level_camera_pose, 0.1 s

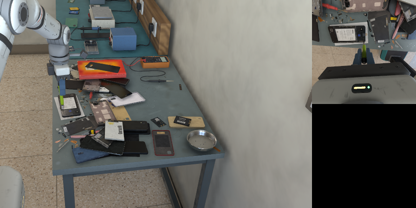R -294 718 1141, 0 100 -1, 40 -1 -92, 13. Camera 837, 5 55 84, 100 -8 0
R426680535500600499540499408013

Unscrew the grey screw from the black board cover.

R426680535500600498488498401000
